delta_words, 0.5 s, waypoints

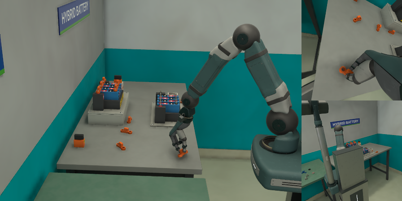R 159 764 1436, 31 89 -32, -68 45 58, 0, tips 15 36 124, 16 60 125, 7 44 68. Base. Camera 798, 1 35 94, 100 -3 0

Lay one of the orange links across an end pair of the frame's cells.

R right 21 up 76 away 3 tipaway 7 ccw 7 tipleft 7 close 1t501507498i501492498m500500496 B500500500
